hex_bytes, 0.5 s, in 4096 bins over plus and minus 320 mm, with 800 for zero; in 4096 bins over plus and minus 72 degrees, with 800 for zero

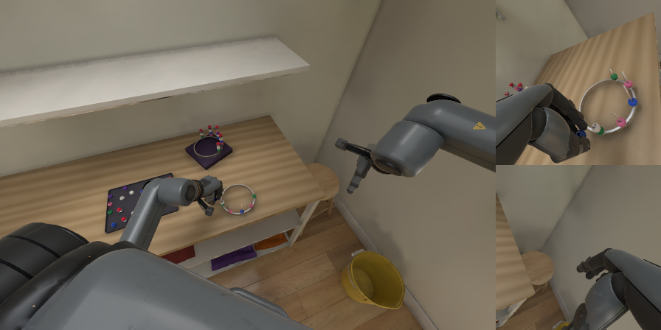R 306 427 309, 0 100 0, 61 0 79, 96, tips 17 -13 122, 29 106 123, 6 107 125, -18 107 121. L -122 630 345, -1 100 0, -45 0 -89, 9, tips 17 -33 124, 25 -58 125, 6 -59 125, -13 -41 60. Camera 1500, 0 78 63, 100 0 0

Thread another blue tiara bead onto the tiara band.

8008008008008008000008008008008008008008008008008008008009557D37D6800800800FFF800800800800800800800800800800800800
